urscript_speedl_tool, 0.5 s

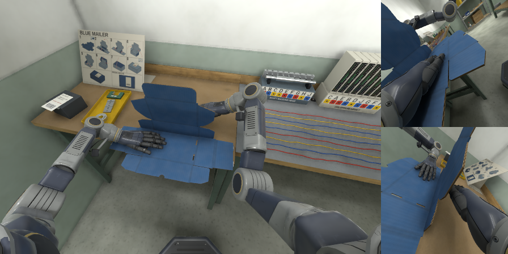R 66 504 459, -24 97 -4, -93 -22 31, 27, tips 53 105 74, 27 141 100, 4 153 102, -17 145 98, -39 121 88. L -201 607 389, 40 92 -1, -92 40 5, 30, tips 56 -104 74, 27 -144 96, 4 -154 101, -18 -145 98, -39 -121 87. Base. Head 0 48. Camera 1406, 0 75 67, 100 0 0

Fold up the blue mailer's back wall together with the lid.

speedl(in_tool([0.127, -0.049, 0.035, 0.15, 0.41, 0.25]), a=5) # right
rq_move(175) # right
set_thumb([0.006, -0.005, 0.002]) # right
set_index([0.000, 0.000, 0.000]) # right
set_middle([0.000, 0.000, 0.000]) # right
set_ring([0.000, 0.000, 0.000]) # right
set_little([0.000, 0.000, 0.000]) # right
speedl(in_tool([0.000, 0.000, 0.000, 0.00, 0.00, 0.00]), a=5) # left
rq_move(215) # left
set_thumb([0.000, 0.000, 0.000]) # left
set_index([0.000, -0.002, -0.001]) # left
set_middle([-0.001, 0.001, 0.003]) # left
set_ring([0.000, 0.000, 0.000]) # left
set_little([0.000, -0.004, -0.001]) # left
set_base([0.000, 0.000, 0.000])
set_head([0.00, 0.00])
